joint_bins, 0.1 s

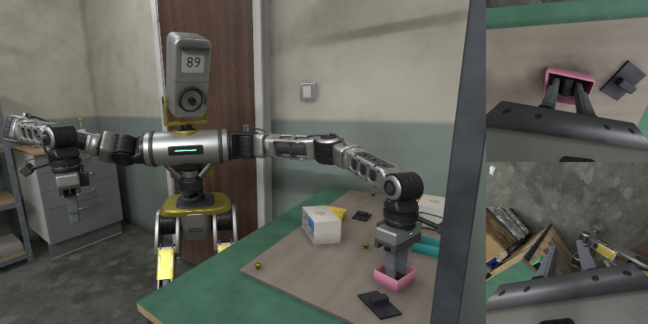R joints 136 65 -124 123 110 -88 115, 349 -270 154, 0 0 -100, -89 -45 0, 36. L joints 92 55 -104 48 99 -82 21, 520 509 31, 0 0 -100, 48 -88 0, 29. Torso joints 301. Base. Camera 1082 121 434, -97 7 -21, 8 100 -3

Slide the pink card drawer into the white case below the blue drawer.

128 128 128 128 128 128 128 84 129 128 128 128 128 127 128 68 128 128 128 128
